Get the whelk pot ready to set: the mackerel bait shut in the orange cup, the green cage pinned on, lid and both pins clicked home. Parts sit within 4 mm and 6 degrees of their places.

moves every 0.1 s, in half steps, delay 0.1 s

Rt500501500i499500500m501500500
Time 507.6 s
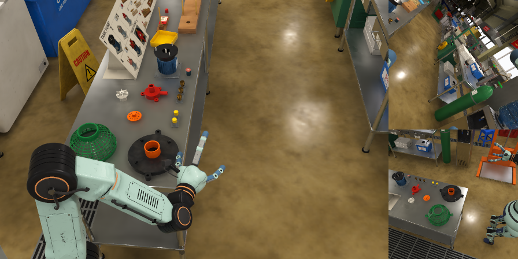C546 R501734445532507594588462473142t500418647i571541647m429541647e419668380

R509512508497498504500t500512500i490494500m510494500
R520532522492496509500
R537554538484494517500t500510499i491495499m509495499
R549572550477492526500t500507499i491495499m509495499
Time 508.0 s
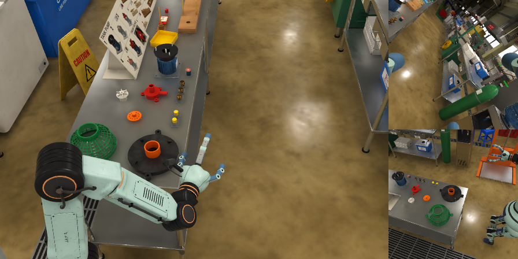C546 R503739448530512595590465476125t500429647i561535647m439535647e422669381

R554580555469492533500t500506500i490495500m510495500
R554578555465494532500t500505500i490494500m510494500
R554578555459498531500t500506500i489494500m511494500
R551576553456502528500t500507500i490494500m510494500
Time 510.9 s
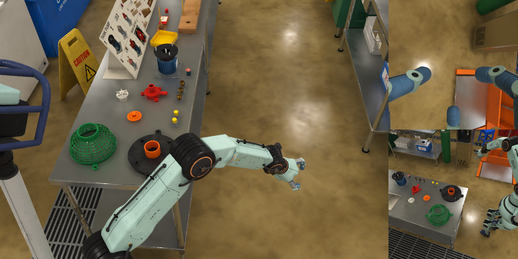C546 R592807472550581531580471448061t500461647i533519647m467519647e496706419

B527467450
B523471456
R500500500 B519476464
B515482471
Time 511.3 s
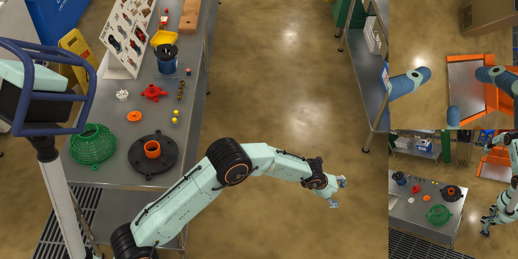C546 R622807451554581524572471437061t500461647i533519647m467519647e519706413

B509489481
B504495493
B502498502
B503497508
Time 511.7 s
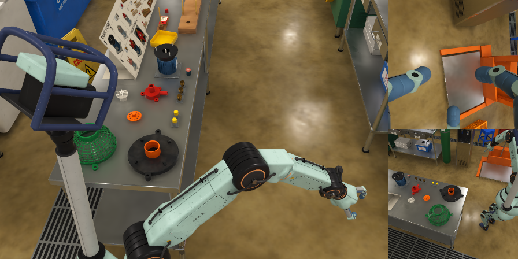C546 R632807441555581520568471432061t500461647i533519647m467519647e528706409

B506493514
B509490520
B512487526
B514484532
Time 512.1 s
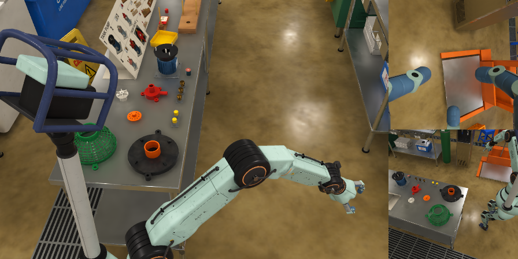C546 R633806448554581523570471435061t500461647i533519647m467519647e530706412

B516482537
B519479543
B522477548
B524474554
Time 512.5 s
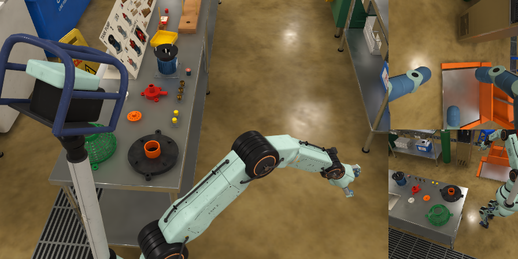C546 R635806467552581528577471443061t500461647i533519647m467519647e537706421

B525473558
B527471562
B529470564
B531468569
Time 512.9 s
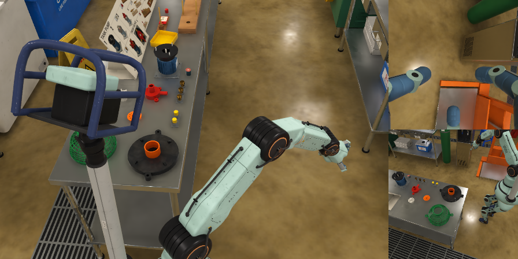C546 R635807498546581537585471457061t500461647i533519647m467519647e546706435

B532466572
B533465574
B535464577
B535464577
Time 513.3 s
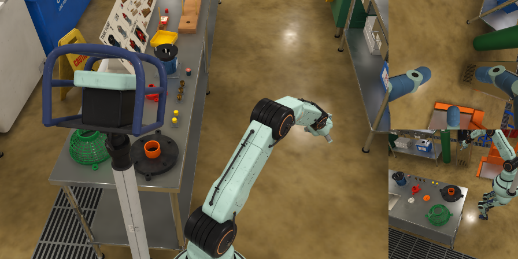C546 R626806536537581546593471477061t500461647i533519647m467519647e553706456

B536464578
B537463581
B537463581
B537463581
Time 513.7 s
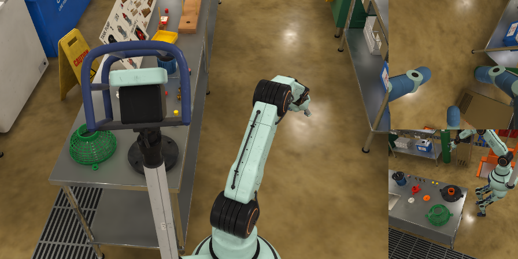C546 R608806574525581553596471499061t500461647i533519647m467519647e556706479

B536463580
B535463579
B534465575
B534466574
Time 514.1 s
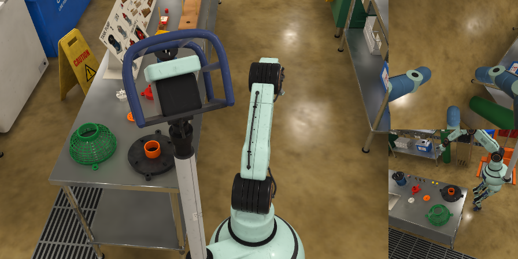C546 R581807608512581558593471522061t500461647i533519647m467519647e553706503

B532467572
B530468568
B529469564
B528471562
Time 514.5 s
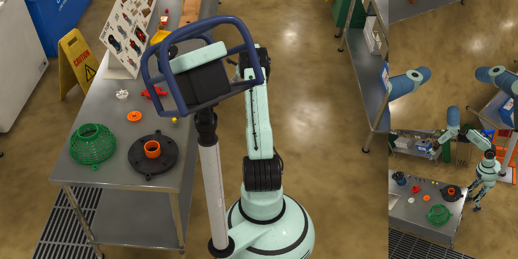C546 R549807632499581559586471541061t500461647i533519647m467519647e545706523

B526473559
B523475552
B521477548
B518479543
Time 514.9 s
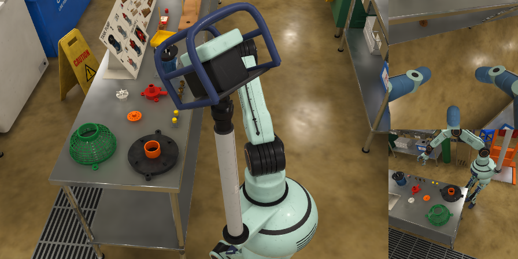C546 R521807646489581558578471556061t500461647i533519647m467519647e536706538

B516482537
B514485532
B511487526
B508490520
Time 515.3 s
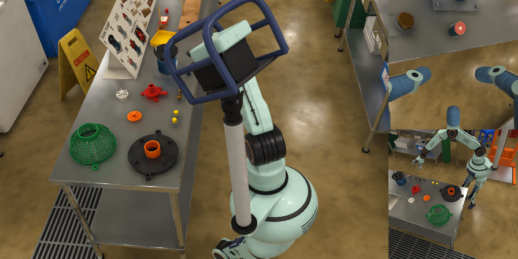C546 R501807652482581556570471565061t500461647i533519647m467519647e528706547

B506493514
B504496508
hold
hold
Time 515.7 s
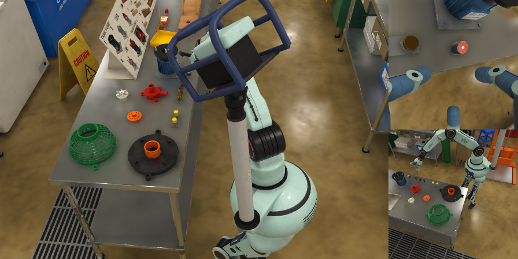C546 R493807654480581555567471568061t500461647i533519647m467519647e525706550

hold
R490514518
R478530540
R466544561500498500500
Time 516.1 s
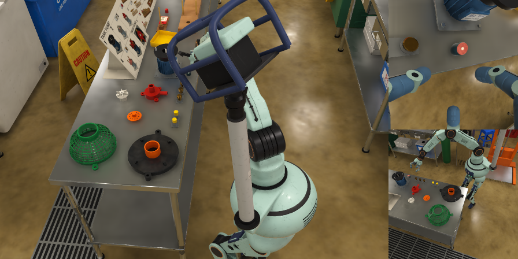C546 R492807656479581555567471568061t500461647i533519647m467519647e525708551

R460548568
R467542557
R476528540
R486514520
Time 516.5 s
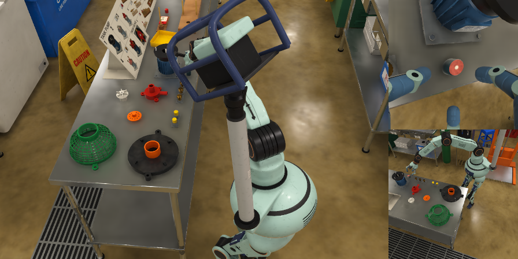C546 R485817669479581554567471569061t500461647i533519647m467519647e521726560

hold
hold
hold
R499512516
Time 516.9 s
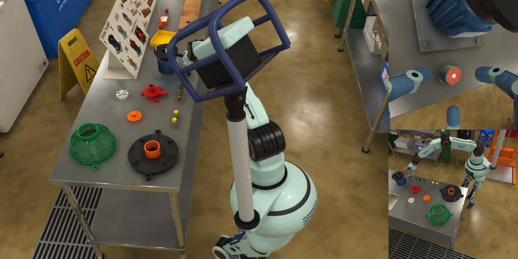C546 R483819671479581555567471568061t500461647i533519647m467519647e521730562

R498524532
R496536540
R495538538
R495534526
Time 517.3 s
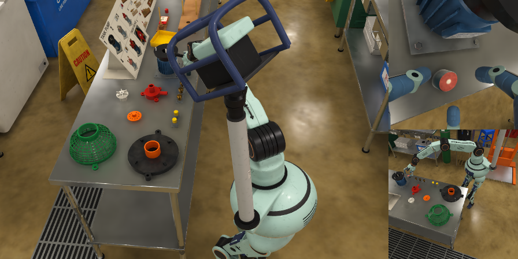C546 R483823677479581555567471569061t500461647i533519647m467519647e521741565

R497526516
hold
R500504502
hold
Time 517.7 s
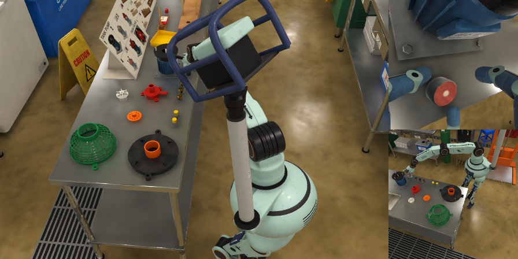C546 R482829680479581555567471569061t500461647i533519647m467519647e521752567

hold
Rt500506500i495497500m505497500
Rt500512500i490494500m510494500
Rt500512500i490494500m510494500
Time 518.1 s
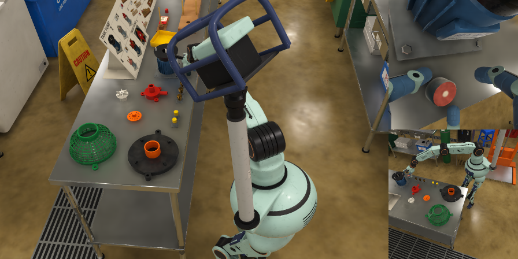C546 R482829681479581555567471568056t500464647i531518647m469518647e521752567

Rt500512500i490494500m510494500
Rt500512500i490494500m510494500
Rt500502499i497498499m503498499
Rt500504498i494497497m507496497
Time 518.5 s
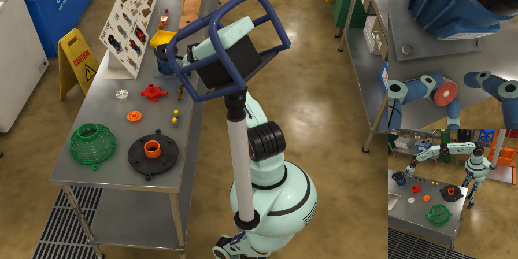C546 R482829680479581555567471568029t500478647i519511647m479513648e521752567

Rt500507496i492495495m511492494
Rt500509496i491495495
Rt500510496i493496497m510491495
R500498500m508490496
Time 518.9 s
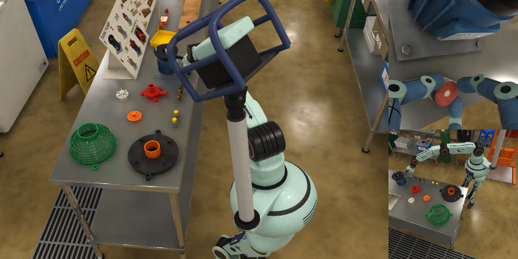C546 R482829680479581555567471568021t500478646i511506642m483513646e521752567

R500484498500498500500m507489496
R498468491500496500500m507488495
R492448468500490500500
R487438440500484500500
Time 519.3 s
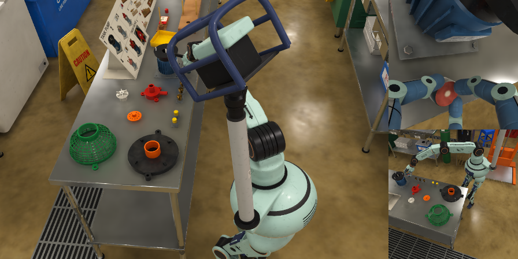C546 R482825679478581555565471570019t500479646i508505641m483513646e521748566

R484438417500478500500
R480448402498474500500
R478462394498472500500m506487495
R477474389498470500500
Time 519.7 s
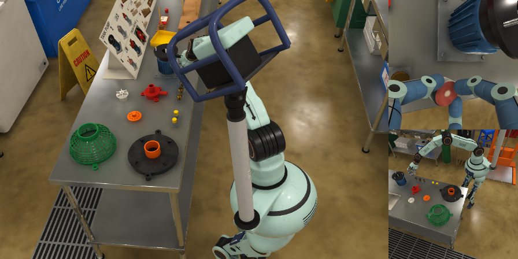C546 R477812661469580551553470580019t500479646i508505641m483513646e521721558

R475484387498466500500
R473490387498464500500
R474494385498464500500
R475496387498464500500
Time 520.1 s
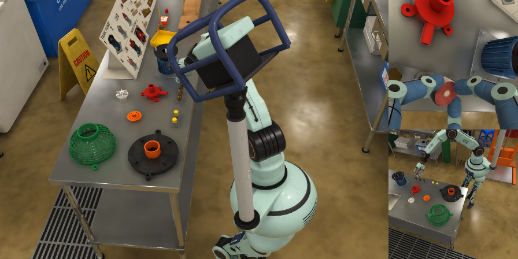C546 R471809636458580542532470590019t500479646i508505641m482512646e521705547

R475498387498462500500
R474500385498462500500
R473502387498462502500
R471502386498462502500
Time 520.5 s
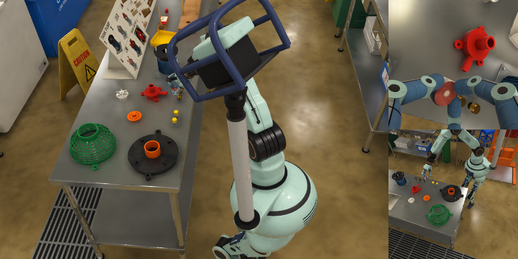C546 R466808611449581529506470595019t500479646i508505641m482512646e521695538

R473502389498464500500
R472502384498464500500
R473502387498466500500m506487495
R473500387498466500500
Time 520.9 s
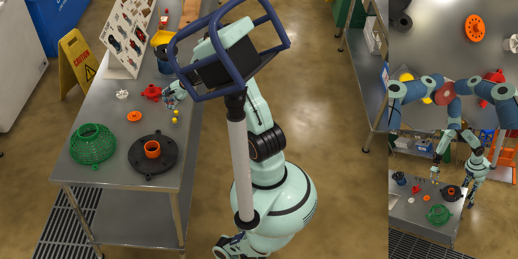C546 R460808587443581515482470594019t500479646i508505641m482512646e520689530

R473500389498468502500
R471502386498470502500
R471500386498474500500
R473500389498478500500
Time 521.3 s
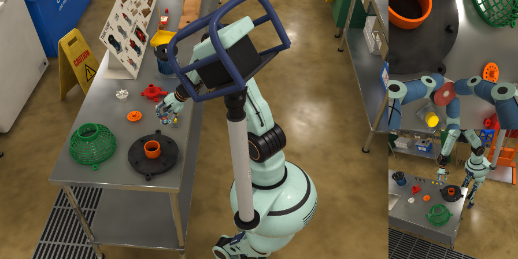C546 R454808562441581502462470587020t500479646i508505641m481511646e518685522

R475500389500486500500
R476500395500492500500
R482500417
R488502445
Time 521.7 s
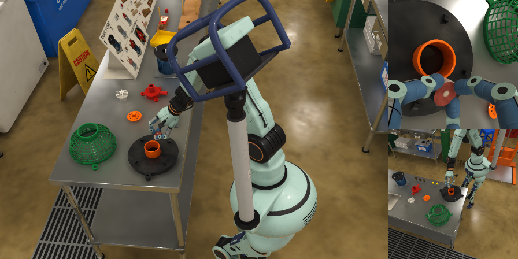C546 R448808538441581497454470583020t500479646i508505641m480511646e516681513

R493502472498500502500
hold
hold
hold
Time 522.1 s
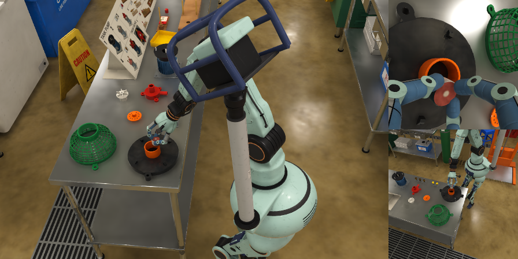C546 R447808533441581496454470584020t500479646i508505641m480511646e515681510

R484510501
R469522502
R469532502
R477534502
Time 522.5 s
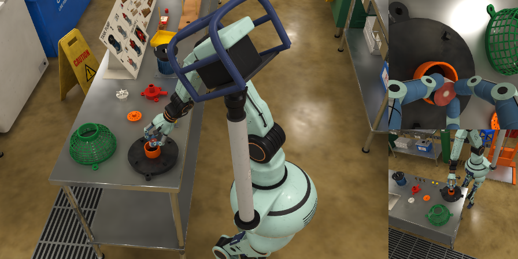C546 R443812534441581496454471584020t500479646i508505641m480511646e512683511

R488528500
R496518499
R500510500
hold
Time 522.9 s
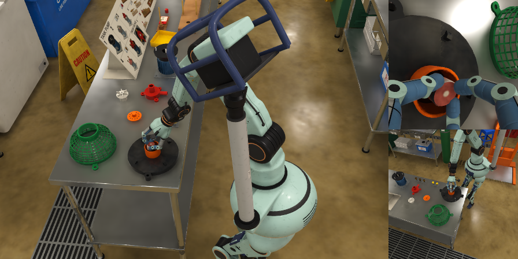C546 R440817534441581496454471584020t500479646i508505641m480511646e507687514

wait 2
Rt500505498m504494497
Rt500501500m501500500
Rt500498500i502501500m498501500
Rt500496500i504502501m497501500
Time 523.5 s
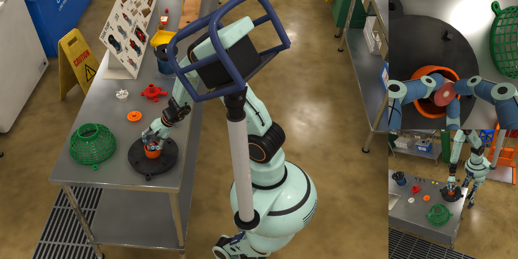C546 R440817534441581496454471584021t500478646i508505641m480512646e507687514

Rt500491500i512507503m492503500
Rt500490500i514508504m492504500
Rt500494500i513508504m496503500
Rt500499500i509505503m499501500
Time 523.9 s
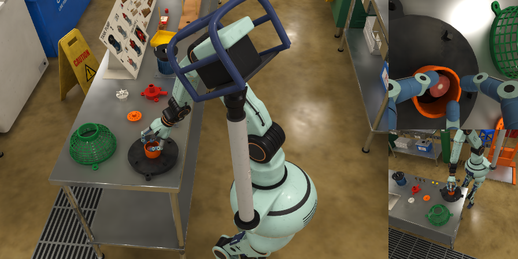C546 R440817534441581496454471584038t500470646i518510644m473515647e507687514

R500494500
R500482502i503502501
R494472519500502502500
R487470546501506504500
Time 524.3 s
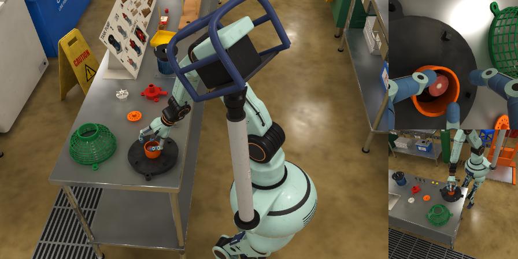C546 R440815534441581496454470584047t500468646i526515646m472516646e508686513

R477478575501510506500
R469490598501514506500
R467498608500516508500
R468500612500516510500
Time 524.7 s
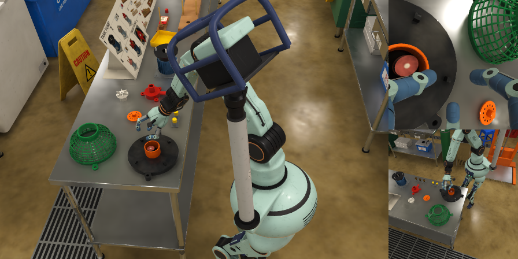C546 R436811549438578500461469587047t500468646i527516647m472516646e509687517

R468506614502518511500
R466516612502518511500
R467524608502514511500
R467530604502512509500
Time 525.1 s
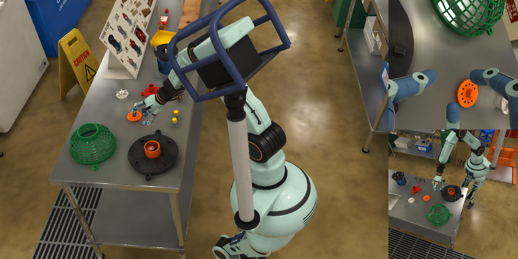C546 R429812573433574508474466590047t500469646i527516647m472516646e506696528

R473530588501510506500
R479524565
R488514538
R495506515502500500500
